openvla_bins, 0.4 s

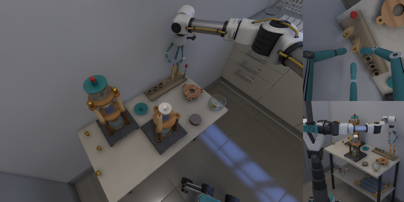R 148 -262 942, -3 48 88, -40 80 -45, 36, tips 0 -25 199, 21 12 199, -21 12 199. Base. Camera 835, -4 -56 -83

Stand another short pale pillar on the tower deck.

128 132 133 128 128 128 52 128 128 128 128 128 128 128 128 128 128 128 128
